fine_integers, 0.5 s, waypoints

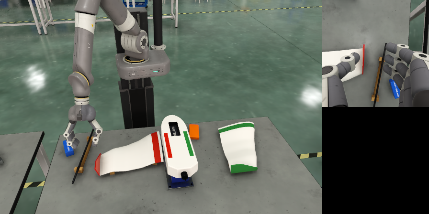R 488 -313 220, 40 -14 -91, -12 -99 10, 57, tips 0 -49 176, 30 32 178, 0 32 178, -30 32 178. Base. Camera 1331 -142 981, -79 17 -59, 23 97 -2
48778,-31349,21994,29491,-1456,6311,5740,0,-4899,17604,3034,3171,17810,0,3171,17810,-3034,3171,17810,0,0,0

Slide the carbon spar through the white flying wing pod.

50295,-32576,18081,28799,-2261,3962,2481,0,-2576,17615,3034,2079,17819,0,2079,17819,-3034,2079,17819,18,0,6
